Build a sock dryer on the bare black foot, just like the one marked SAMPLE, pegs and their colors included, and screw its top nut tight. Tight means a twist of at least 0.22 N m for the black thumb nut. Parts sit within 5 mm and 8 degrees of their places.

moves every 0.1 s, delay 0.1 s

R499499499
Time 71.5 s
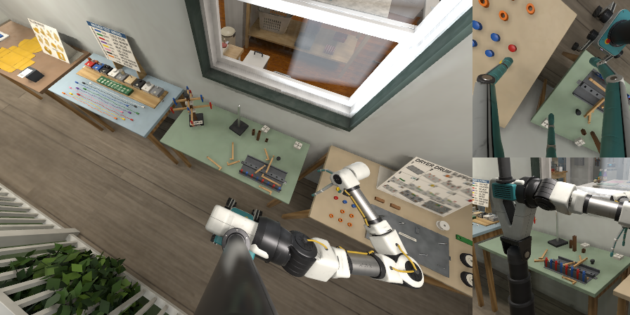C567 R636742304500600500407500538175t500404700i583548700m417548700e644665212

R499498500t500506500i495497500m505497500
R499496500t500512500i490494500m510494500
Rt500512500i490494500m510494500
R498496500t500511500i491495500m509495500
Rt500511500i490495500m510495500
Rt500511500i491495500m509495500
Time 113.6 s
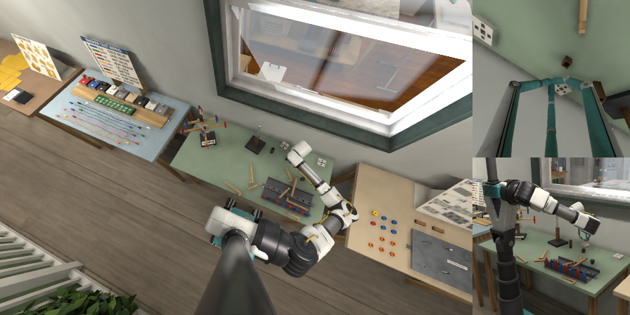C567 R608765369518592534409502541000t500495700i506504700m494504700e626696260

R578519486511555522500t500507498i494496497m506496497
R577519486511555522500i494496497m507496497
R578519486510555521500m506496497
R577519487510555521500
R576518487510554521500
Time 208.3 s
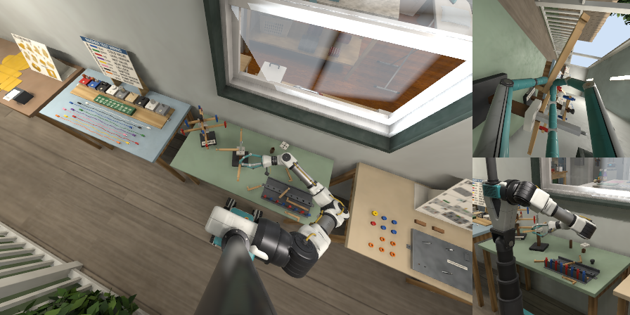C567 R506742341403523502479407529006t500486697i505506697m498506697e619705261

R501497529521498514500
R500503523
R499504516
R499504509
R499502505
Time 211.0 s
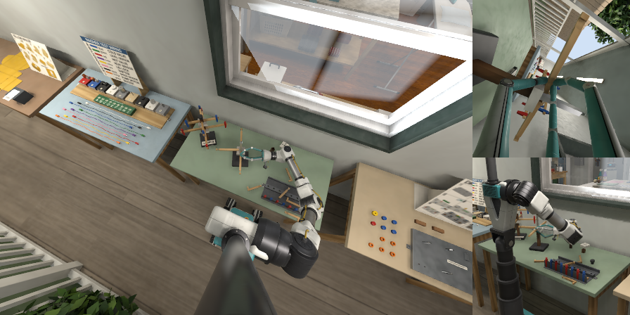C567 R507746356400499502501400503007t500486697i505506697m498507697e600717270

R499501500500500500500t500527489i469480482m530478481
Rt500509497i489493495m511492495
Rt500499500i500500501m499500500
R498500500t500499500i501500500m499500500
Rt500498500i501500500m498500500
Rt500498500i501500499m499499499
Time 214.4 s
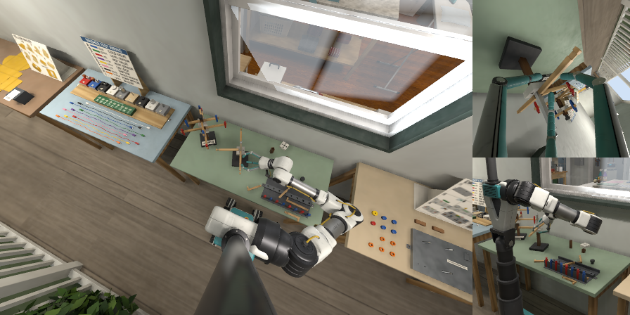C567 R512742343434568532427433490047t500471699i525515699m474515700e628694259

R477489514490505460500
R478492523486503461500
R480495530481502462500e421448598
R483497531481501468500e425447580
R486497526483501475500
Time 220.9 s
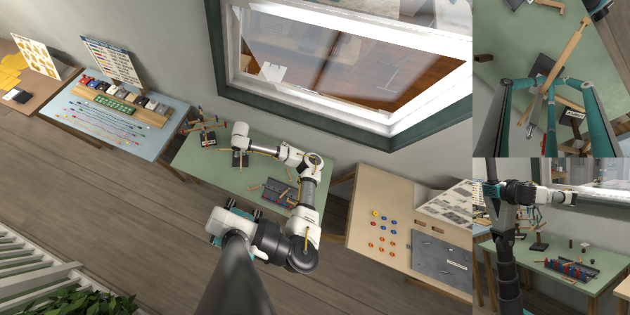C567 R505738355501600501400501501007t500483699i505503698m495503698e585672311

R508497484500482499500t500540480i465471474m534473476
R516499489499466499500t500540480i465470474
R523500498499451498500t500538483
R527502506499442498500
R526502513499437498500
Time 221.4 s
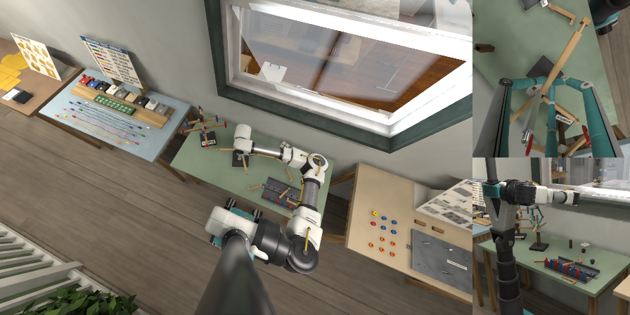C567 R508738351501600502402502481005t500484697i504504698m496504697e590670309

R524502518499435498500
R520502523500434498500e508484499
R516502525500436498500
R511501522501445498500i466469474m532473477
R506500518501457499500
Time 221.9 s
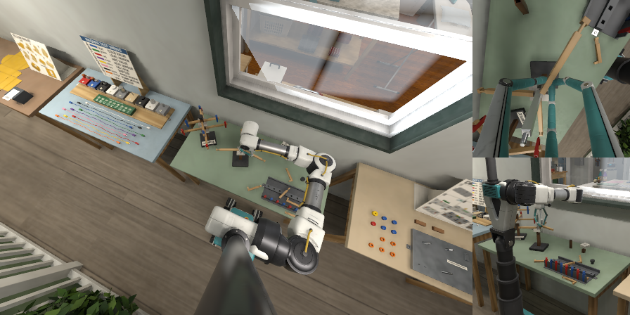C567 R518739358502600502456503410005t500484698i504503698m496504697e595665308

R503500511501471499500
R501500507501483499500
Rm531473478
hold
hold
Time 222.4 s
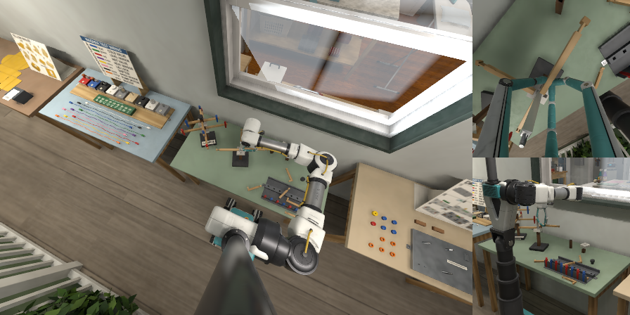C567 R520740363502600504496504400005t500484698i504503698m496504697e595663308

R499499500500499500500
hold
Ri467468474m530472478
hold
hold
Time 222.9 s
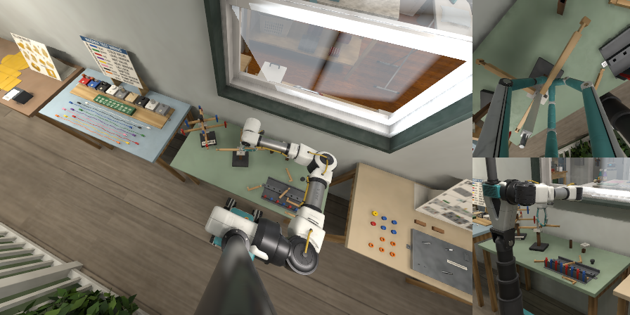C567 R520740363502600504497504400005t500484698i504503698m496503697e595663308

R496500500498500498500
R492500502495501497500m529472479
R489501503493501496500
R488501503492501496500
R491501502494500497500
hold
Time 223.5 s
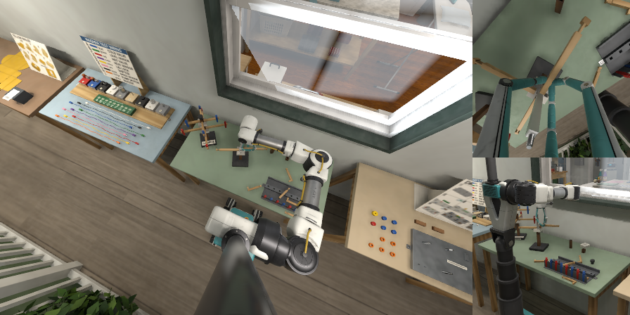C567 R518740364505600498496498400005t500484698i504503698m496503697e589662311

R497500499i468467475m528472480
R499501499
R499504499
R499506499t500537483i460476472m540476473
R499509499
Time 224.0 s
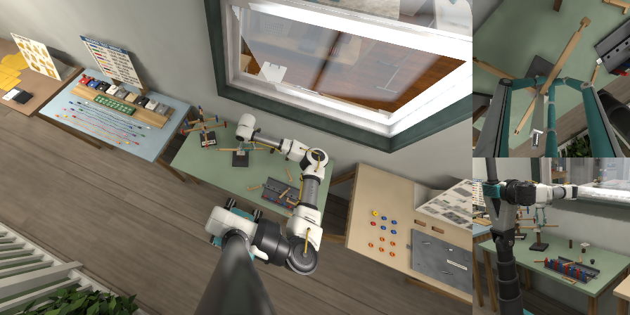C567 R518741364507600495497495400005t500484698i504503698m496503697e586663312

R499511499500500501500
R499511499500500502500t500536484
R499510499
R499506499500500502500
hold
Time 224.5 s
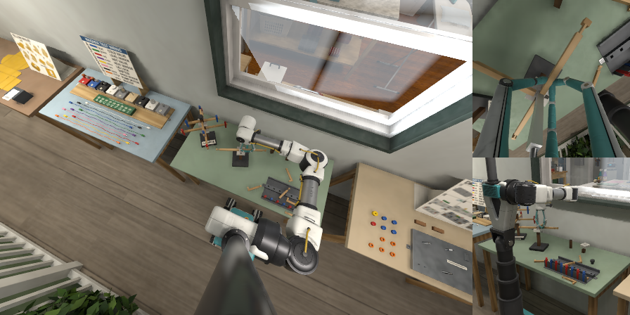C567 R518745364505600495497495400005t500485697i503504698m497504697e587665312

hold
hold
Rt500528489i469480481m531480481
Rt500510497i489493495m511493495
Rt500499500i501500500m499500500
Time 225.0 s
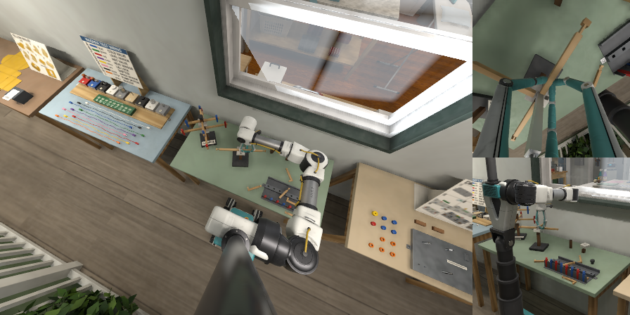C567 R518746364504600495497495400005t500485697i503504698m496504697e587666311

Rt500499500i501500500m499500500
Rt500499500i501500500m499500500
Rt500499500i501501500m499501500
Rt500495500i506503500m494503500
Rt500491501i512505501m489505501
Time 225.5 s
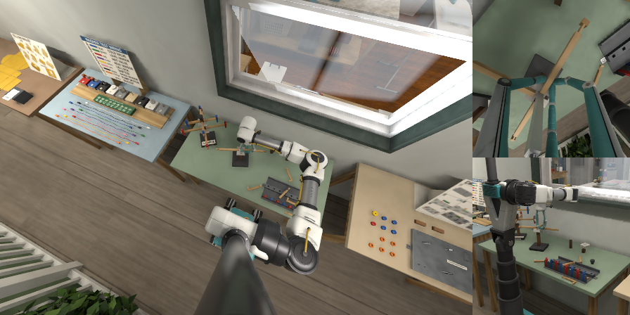C567 R517746364504600495497495400012t500481698i506506698m494506698e587666311

Rt500493501m489504501
Rt500498501i507503501
Rt500502501m496501501
Rt500503500i502500500m497501501
Rt500503500m497501501
Rm497501501
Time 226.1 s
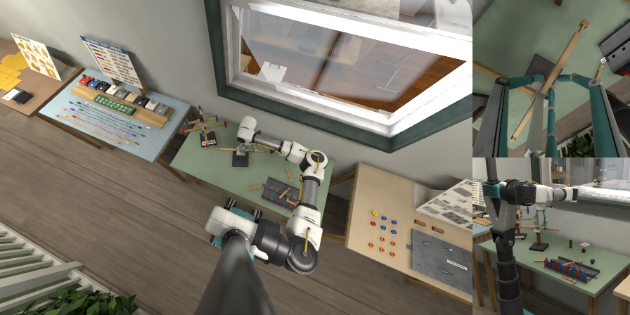C567 R517746364504600495497495400032t500476699i519511699m482511699e587666311

Rm497501501
Rm497501501
hold
R499499500m497501501
R500495500
R502488500
R507477500
R514470498m502499499
R530472493501502500500t500504499i494497499m508496498e528483489
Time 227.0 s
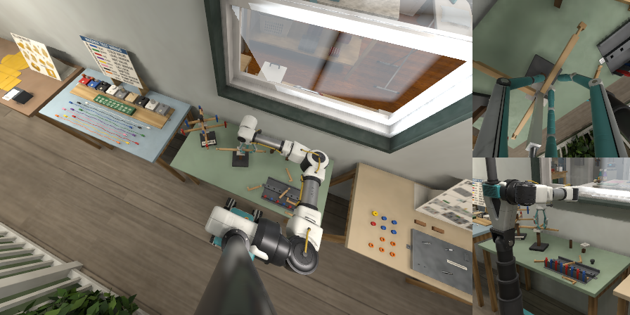C567 R518743364504600495497495400034t500477699i519511699m479512700e588664311

R545481485501503500500t500501500i499500500m502499499e543487479
R553498471501504500500
R553513457500505501500
R550525447500505500500
R547530442500505500500
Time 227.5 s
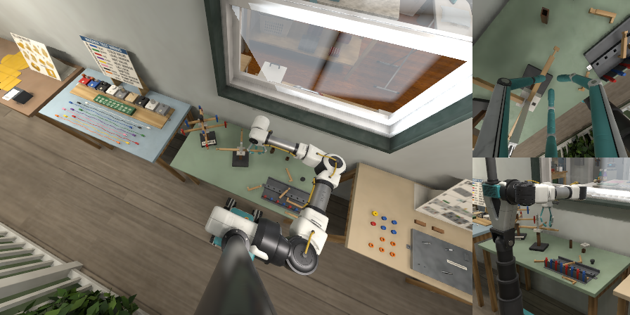C567 R534738357503600496493496400030t500479699i518511699m482510699e604661303

R546532440500505500500
R546531440500505501500
R546532439500505501500
R546532439500505501500
R546532439500505500500e540510432
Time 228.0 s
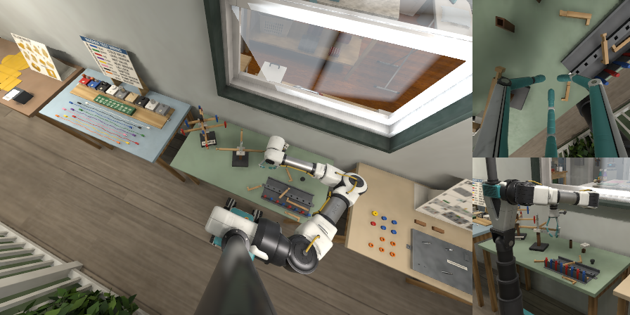C567 R553750336502600497486497401030t500479699i518511699m481511699e624668283

R545532440500505500500e536507430
R546532440500504500500e532504427
R546532440500504500500
R546532439500504501500
R546531439501505501500
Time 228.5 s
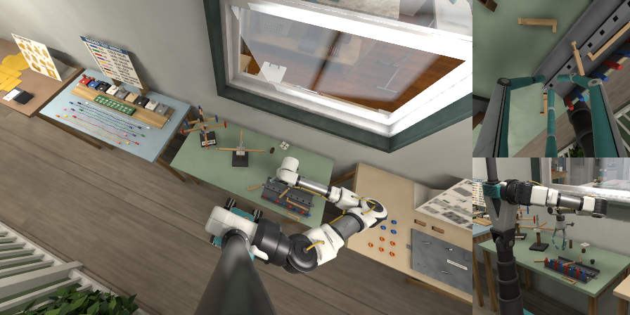C567 R571764313501600497480498402030t500479699i518511699m481511699e638671257

R546531439501505501500
R545531441501505500500
R541528445500504500500
R536525452500504500500
R527518464
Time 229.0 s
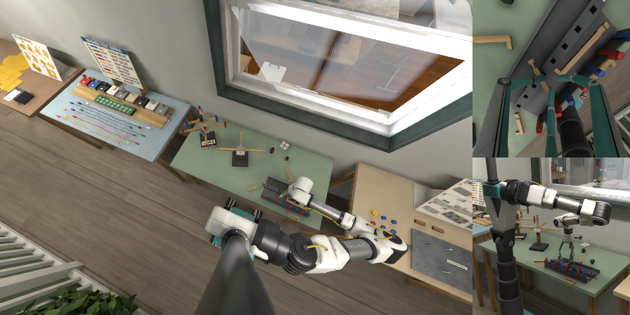C567 R589776291500600498474498403030t500479699i518511699m481511699e644670227

R518512476
R510506486
R505503492
hold
hold
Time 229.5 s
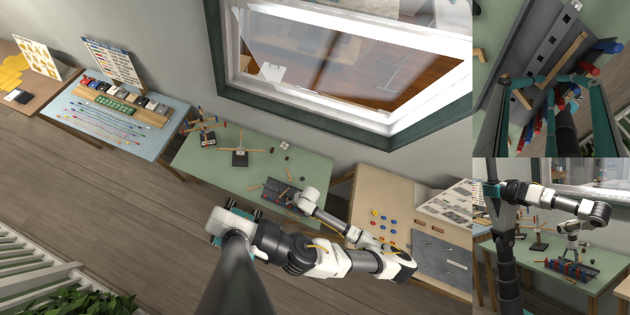C567 R597782282499600498472498404030t500479699i518511699m481511699e644668216

hold
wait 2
R499502500
R499505500
R499511500
R500515501
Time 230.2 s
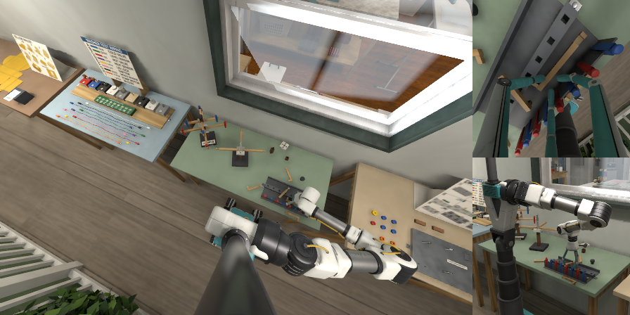C567 R598783281499600498472498404030t500479699i518511699m481511699e644668216

R500515500501500500500
R500512500
R499507499
Rm500502501
hold
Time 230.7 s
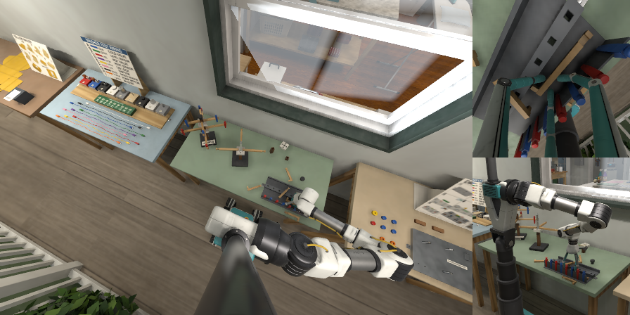C567 R598787282499600499472498404030t500479699i518511699m481509699e643670217

Rt500502500i498499500m502501500
Rt500504500i496498500m505499500
Rt500504500m505499500
Rt500504500i496497500m505499500
Rt500499500i496497500m505498500
Rt500499500i496497500
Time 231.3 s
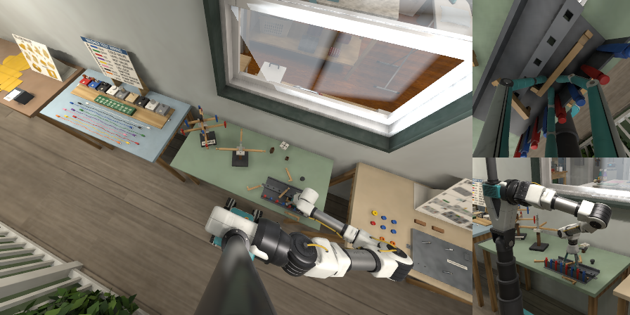C567 R598788281499600499472499404021t500483699i515509700m486508699e643670217

Ri496497500m504497500
Ri496497500m504497500
Ri496497500m504497500
Ri495497500m500499500
Ri495496500
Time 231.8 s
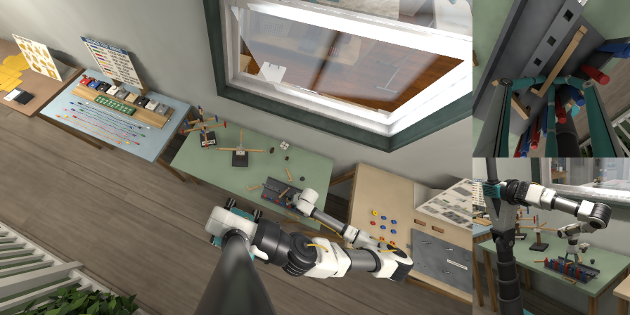C567 R598788281499600499472499404014t500481700i509506700m492505700e643670217

Ri495496500
Rt500508498i491493496m510494496
Rt500523492i474484485m528484486
Rt500536484i460475472m542476474
Rt500539482i457473468m544474470
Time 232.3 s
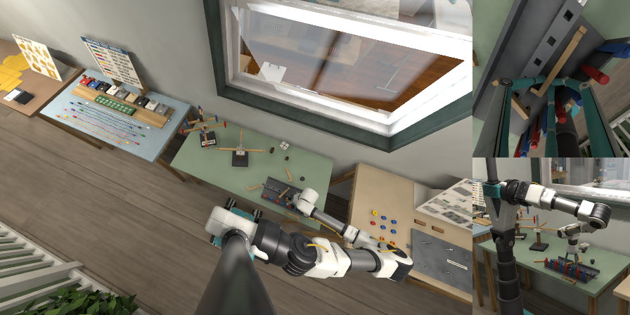C567 R598788281499600499472499404007t500481699i503503699m495503699e643670217

Rm544474470
hold
hold
R499494500
R498487500500501500500
R495476503500502502500
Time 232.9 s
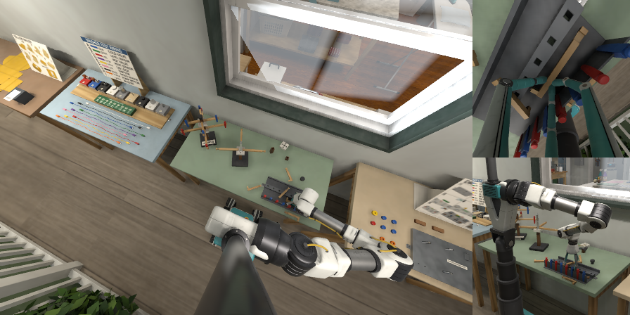C567 R598787281499600499472499404005t500484698i502504699m496504698e643670217

R490468508500505505500
R477464520499510512500
R465464532498517519500e504489511
R455465542497521525500e503493522
R450465547496524528500e503493526
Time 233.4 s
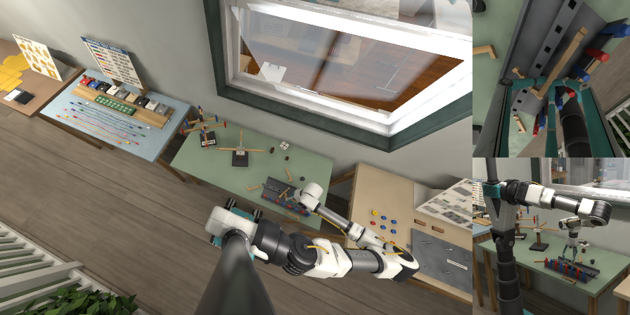C567 R590776288486599499461493408005t500484698i502504699m496504698e644666217

R448466548493524530500
R447466548492524530500
R447467548490523530500
R446467548488522530500
R446468548486521530500
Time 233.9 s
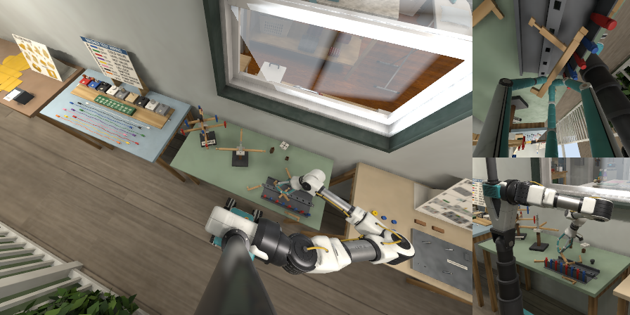C567 R568763306449586500442465426005t500484698i502504699m496504698e644666229

R446468549485520531500
R445469548483519531500e490518541
R445469548482518531500e487522541
R444470548481516531500e483526543
R444470548480514531500e479531543
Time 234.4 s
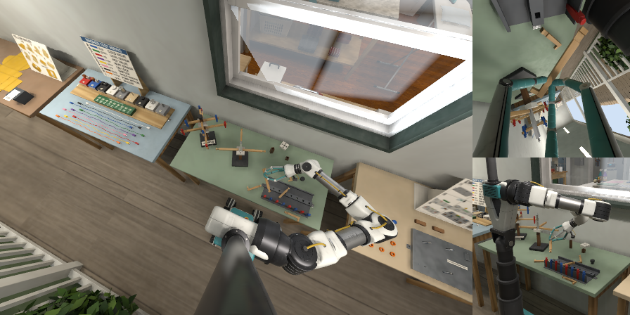C567 R545749324420559500447429454005t500484698i502504699m496504698e641672245

R443471547479512531500e474535543
R442473545478510531500e468545539
R437479537477508531500e460560531
R433488527477506530500e453572519
R440498522480505526500e450573511
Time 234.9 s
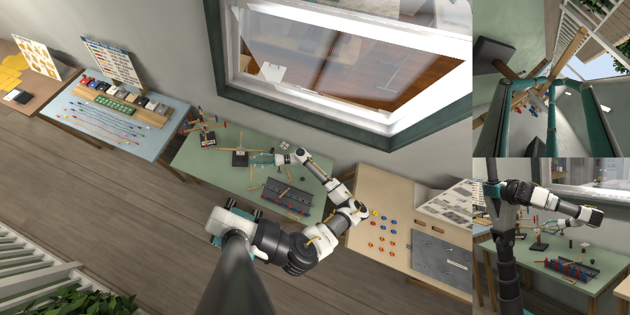C567 R521737341403523501477404485005t500484698i502504699m496504698e630686262

R453506520485503520500e450564508
R471510519491502512500e461545507
R485511516e473526508
R493508512
R497504507
